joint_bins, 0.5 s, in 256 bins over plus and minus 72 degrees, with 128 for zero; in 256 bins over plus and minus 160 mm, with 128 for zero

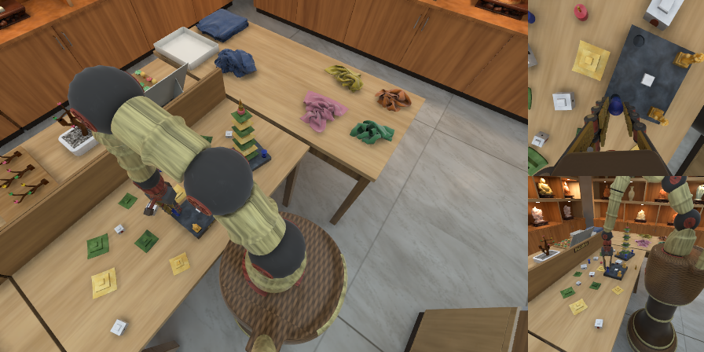R joints 7 33 29 103 -1 15 72, 512 -55 871, -1 0 -100, -98 -21 1, 27. Torso joints 355. Base. Camera 9 131 1829, 21 -45 -87, -90 -43 1

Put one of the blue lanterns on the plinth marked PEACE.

128 128 128 128 128 128 128 36 128 128 128 128
